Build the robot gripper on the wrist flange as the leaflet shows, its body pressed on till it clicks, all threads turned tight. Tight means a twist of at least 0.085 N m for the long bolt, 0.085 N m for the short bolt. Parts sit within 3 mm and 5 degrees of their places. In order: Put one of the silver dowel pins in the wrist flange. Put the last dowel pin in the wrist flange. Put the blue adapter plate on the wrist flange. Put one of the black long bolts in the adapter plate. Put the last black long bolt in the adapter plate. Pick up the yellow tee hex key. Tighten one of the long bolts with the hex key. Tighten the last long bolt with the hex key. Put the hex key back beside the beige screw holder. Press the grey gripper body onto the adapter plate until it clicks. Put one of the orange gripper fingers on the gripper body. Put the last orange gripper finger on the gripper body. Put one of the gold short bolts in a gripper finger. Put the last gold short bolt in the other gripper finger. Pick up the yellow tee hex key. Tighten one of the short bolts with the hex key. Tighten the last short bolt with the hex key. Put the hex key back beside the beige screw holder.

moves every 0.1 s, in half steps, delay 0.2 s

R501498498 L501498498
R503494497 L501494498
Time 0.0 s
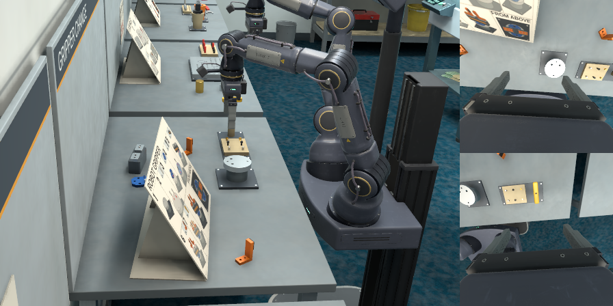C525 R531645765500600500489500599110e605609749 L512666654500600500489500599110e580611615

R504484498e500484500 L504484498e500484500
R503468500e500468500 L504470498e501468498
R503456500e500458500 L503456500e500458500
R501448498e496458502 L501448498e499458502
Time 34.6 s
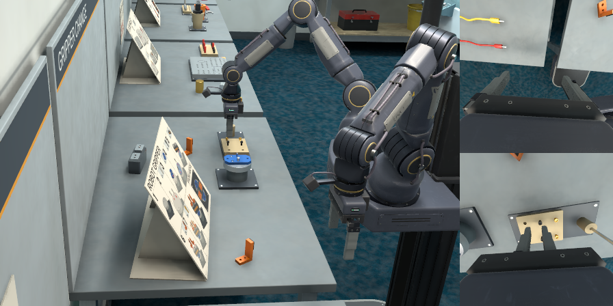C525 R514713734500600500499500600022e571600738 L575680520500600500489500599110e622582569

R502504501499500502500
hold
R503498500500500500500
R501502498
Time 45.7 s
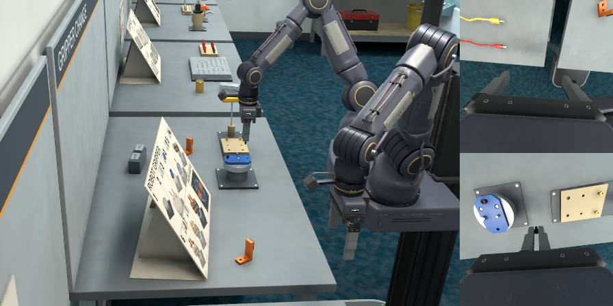C525 R528702699500600500494500600008e578589726 L575680520500600500489500599110e622582569

R505502426499494502500
R505516454
R503524487
R503518500
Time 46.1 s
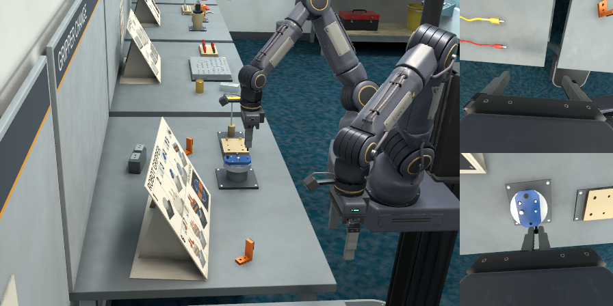C525 R529700680500600500489500599008e575589718 L575680520500600500489500599110e622582569

R502506501500500500500
hold
hold
hold
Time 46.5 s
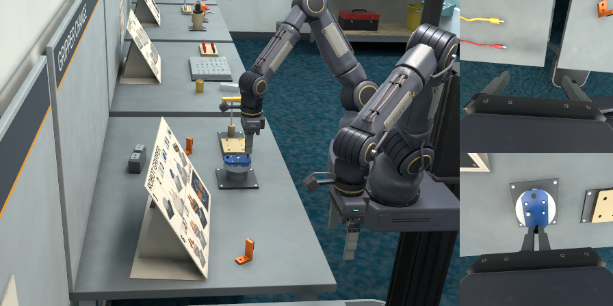C525 R530703678500600500489500599008e572590716 L575680520500600500489500599110e622582569

R502500504
R500504506
R502506504
R502508501
R502508501
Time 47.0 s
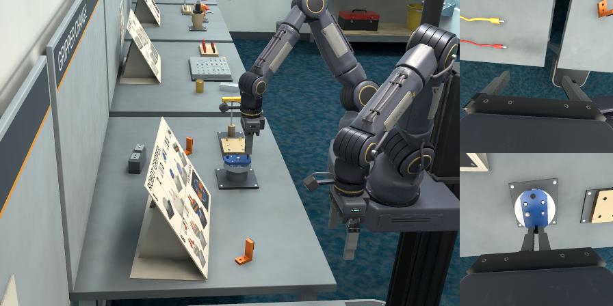C525 R530704679500600500489500599008e572591716 L575680520500600500489500599110e622582569

R502508501
R502508501
R502508501
R502508501
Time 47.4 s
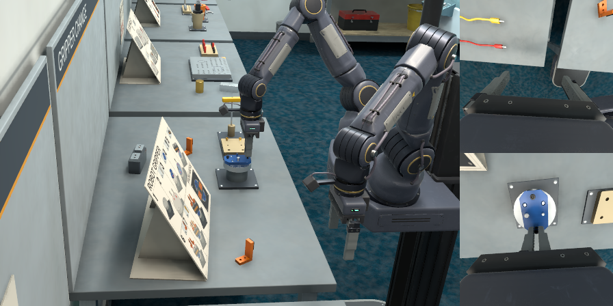C525 R529706679500600500489500599008e571591716 L575680520500600500489500599110e622582569

R502508501
R502506501
R502504501
hold
